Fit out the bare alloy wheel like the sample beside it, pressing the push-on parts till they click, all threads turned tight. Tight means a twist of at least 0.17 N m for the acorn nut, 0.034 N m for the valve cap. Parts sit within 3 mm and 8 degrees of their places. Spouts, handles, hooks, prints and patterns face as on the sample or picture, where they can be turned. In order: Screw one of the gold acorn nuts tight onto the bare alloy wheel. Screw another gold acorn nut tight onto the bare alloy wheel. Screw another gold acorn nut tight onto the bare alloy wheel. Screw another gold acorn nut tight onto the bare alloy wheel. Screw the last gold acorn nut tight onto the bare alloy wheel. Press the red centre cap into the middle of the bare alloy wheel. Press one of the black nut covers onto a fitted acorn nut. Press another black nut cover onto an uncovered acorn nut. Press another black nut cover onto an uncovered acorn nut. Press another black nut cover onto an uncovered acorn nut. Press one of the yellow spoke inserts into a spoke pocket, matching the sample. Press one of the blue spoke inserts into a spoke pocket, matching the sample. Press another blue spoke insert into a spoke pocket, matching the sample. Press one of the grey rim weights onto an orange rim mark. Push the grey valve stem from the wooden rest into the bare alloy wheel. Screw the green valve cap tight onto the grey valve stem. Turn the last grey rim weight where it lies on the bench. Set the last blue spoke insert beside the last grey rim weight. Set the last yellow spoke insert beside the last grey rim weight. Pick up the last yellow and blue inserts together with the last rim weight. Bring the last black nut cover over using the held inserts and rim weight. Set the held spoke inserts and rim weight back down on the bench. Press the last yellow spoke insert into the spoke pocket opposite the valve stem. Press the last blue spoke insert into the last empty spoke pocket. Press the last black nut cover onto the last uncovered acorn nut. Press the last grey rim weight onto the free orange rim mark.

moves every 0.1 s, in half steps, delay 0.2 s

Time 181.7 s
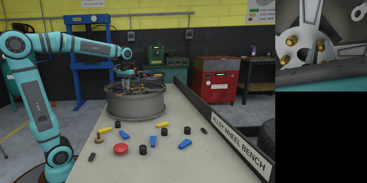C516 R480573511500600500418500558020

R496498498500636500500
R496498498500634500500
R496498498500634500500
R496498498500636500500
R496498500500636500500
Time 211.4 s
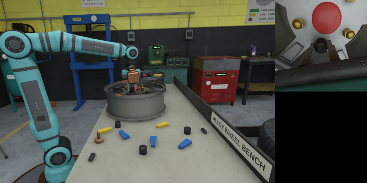C516 R490571497500600500599500511031

hold
hold
R498512499
R498502499
R498496499
R498494499
hold
hold
R498498499
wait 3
R498498499500500500510
R498498499500500500509
hold
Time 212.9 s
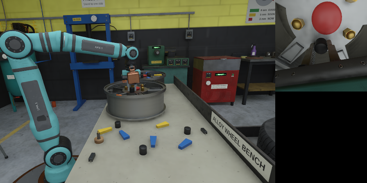C516 R490572497500600500599500511031

hold
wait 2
R496474498
R501450494
R517426479
R537420460
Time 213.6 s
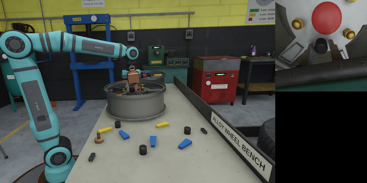C516 R490571497500600500599500511040

R563436435500498500500
R582458416500498500510
R593480403500496500500
R597492399498496499500
R600500398498496499500
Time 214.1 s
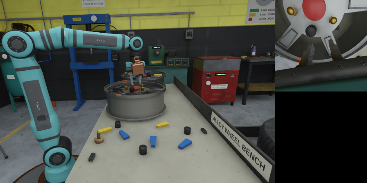C516 R499558488500600501599500511048

R600508398498496499500
R597522399498496499500
R594536399498496499500
R590554404498496499500
R586566411498496499500
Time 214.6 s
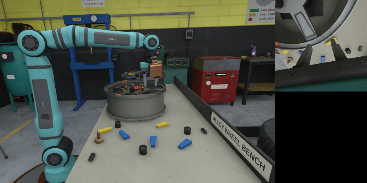C516 R520558467500600500599500514050

R582580416498494499500
R578586418
R576590419499496497500
R575590421501496498500
R574588423
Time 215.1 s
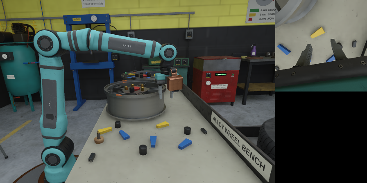C516 R537570450499600500598501517050

R570584425
R562574433498498499500
R552562445
R538544459
R525530472
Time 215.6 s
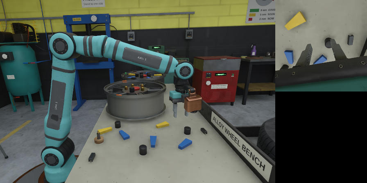C516 R554591433499600501598500520050

R512516484
hold
hold
R498496499
hold
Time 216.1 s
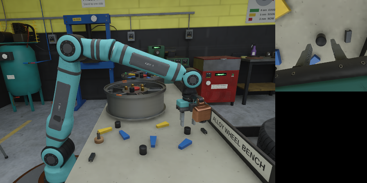C516 R560598427500600500598500520050

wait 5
R496512500
R496526500
R496538500
R497538501
R497530501
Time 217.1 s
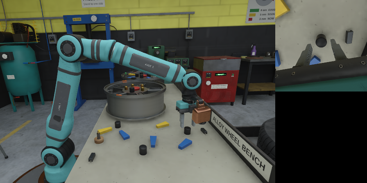C516 R560600427500600500598500520050

R498520499
hold
R498502499
hold
R497498501500500500460
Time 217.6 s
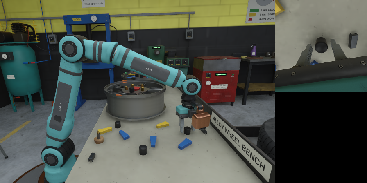C516 R560606427500600500598500520050

R498498499500500500460
R498496499500500500460
R498496499501500498469
hold
hold
R496498498500500500500
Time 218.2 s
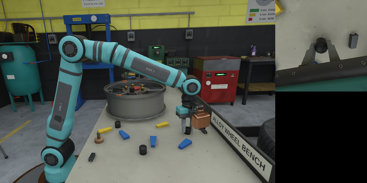C516 R560606427500600500598500520030

hold
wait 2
R494480508
R488460516
R474436534
R463420548
